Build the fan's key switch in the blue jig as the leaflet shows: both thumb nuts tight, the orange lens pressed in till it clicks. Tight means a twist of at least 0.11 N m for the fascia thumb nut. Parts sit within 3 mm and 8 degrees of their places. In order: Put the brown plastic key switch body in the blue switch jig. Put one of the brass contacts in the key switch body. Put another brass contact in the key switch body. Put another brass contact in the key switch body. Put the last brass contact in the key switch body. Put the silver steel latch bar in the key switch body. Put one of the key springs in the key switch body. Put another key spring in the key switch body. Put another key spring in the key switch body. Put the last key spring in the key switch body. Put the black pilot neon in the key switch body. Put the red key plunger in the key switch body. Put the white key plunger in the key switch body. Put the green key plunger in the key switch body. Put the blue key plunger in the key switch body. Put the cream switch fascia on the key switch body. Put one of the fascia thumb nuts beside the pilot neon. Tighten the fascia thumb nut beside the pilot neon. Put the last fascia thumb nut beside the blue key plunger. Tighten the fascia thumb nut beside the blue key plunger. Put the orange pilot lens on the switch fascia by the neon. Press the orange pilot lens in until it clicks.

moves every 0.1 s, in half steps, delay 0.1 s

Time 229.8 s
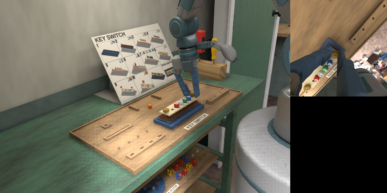C524 R542596465516599494592483465018e555454419

R501500496500508500500
R499500493500536500500
R499500490500568500500
R497500489500588500500
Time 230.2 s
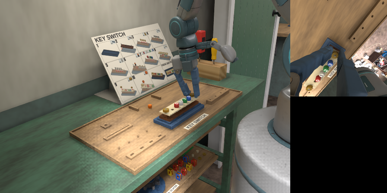C524 R542596464516598492588483456018e555454420

R495500489500592500500
R494500491500576500500
R494500494500556500500
R496500496499532501500
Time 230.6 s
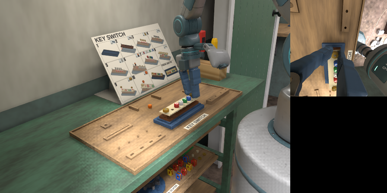C524 R541596463509598485548483414018e557455421

R497500497499514501500
hold
hold
R499500499500504500511
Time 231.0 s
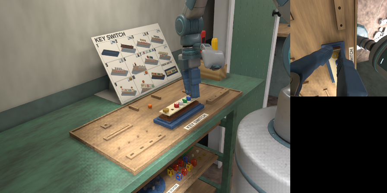C524 R541596463506598483537482409018e558455422

hold
hold
hold
hold
